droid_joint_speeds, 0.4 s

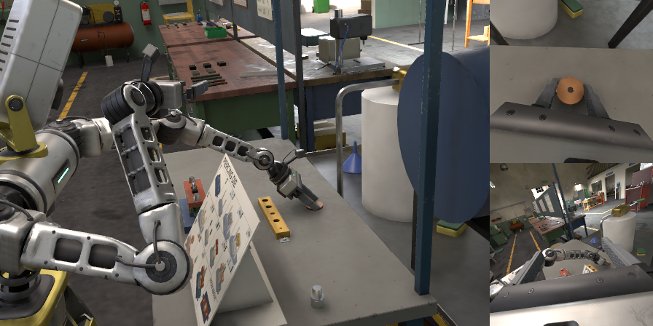R joints 72 11 -34 125 -122 69 30, 362 86 476, 38 92 -7, 92 -38 -4, 110. L joints 84 38 -125 45 -49 17 -18, 691 390 16, 69 -9 -72, -12 -99 0, 50. Torso joints 430. Base. Camera 464 -978 703, 2 93 -37, 99 -6 -9

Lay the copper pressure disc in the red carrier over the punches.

[0.00, 0.00, 0.00, 0.01, 0.00, 0.00, 0.00, 0.00, 0.27, 0.10, -0.26, 0.30, -0.12, -0.06, 0.26, 0.63, 0.000, 0.000, 0.000, 0.000]
